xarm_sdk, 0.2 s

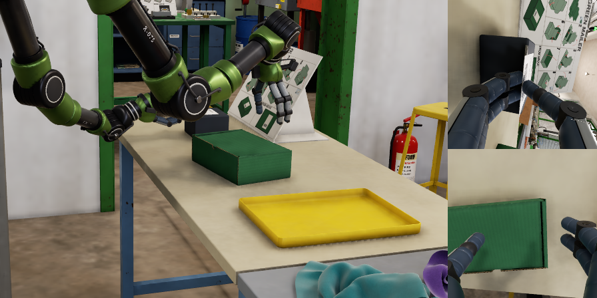R 668 -95 967, 13 -2 -99, -16 -99 0, 95, tips 0 -56 146, 12 55 146, -12 56 146. L 708 358 877, 96 -19 -21, 20 -7 98, 0, tips 0 8 146, 12 -6 147, -12 -6 146. Base. Camera -621 -1474 1384, 61 74 -26, 78 -63 3
right.set_servo_cartesian([668.3, -94.7, 967.3, 180.0, -7.7, -9.1])
right.set_gripper_position(638)
right.move_thumb(0.0, -56.4, 145.6)
right.move_index(11.5, 55.1, 146.2)
right.move_middle(-11.5, 55.7, 146.2)
left.set_servo_cartesian([708.2, 357.9, 877.3, 102.1, -1.9, 78.6])
left.set_gripper_position(0)
left.move_thumb(0.0, 7.6, 145.7)
left.move_index(11.5, -6.1, 147.5)
left.move_middle(-11.5, -6.2, 146.1)
base.move(0.0, 0.0, 0.0)

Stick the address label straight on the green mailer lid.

right.set_servo_cartesian([668.4, -94.7, 967.3, 180.0, -7.7, -9.1])
right.set_gripper_position(642)
right.move_thumb(0.0, -57.3, 145.9)
right.move_index(11.5, 55.4, 146.2)
right.move_middle(-11.5, 55.7, 146.1)
left.set_servo_cartesian([708.5, 357.8, 877.0, 102.2, -1.9, 78.6])
left.move_thumb(0.0, -3.9, 139.9)
left.move_index(11.5, 3.8, 142.9)
left.move_middle(-11.5, -0.8, 142.7)
base.move(0.0, 0.1, 0.0)
